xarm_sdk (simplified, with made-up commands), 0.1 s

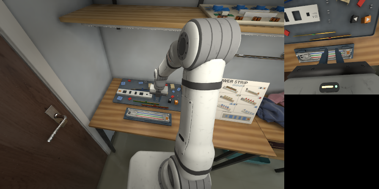R 499 66 128, 0 1 -100, -14 -99 -1, 23. Base. Camera 2 153 726, 67 2 -74, 4 -100 0
arm.set_servo_cartesian([499.4, 66.2, 127.7, -179.7, 0.0, -8.2])
arm.set_gripper_position(175)
base.move(0.0, 0.0, 0.0)

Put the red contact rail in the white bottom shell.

arm.set_servo_cartesian([500.6, 66.2, 126.5, -179.7, 0.0, -8.2])
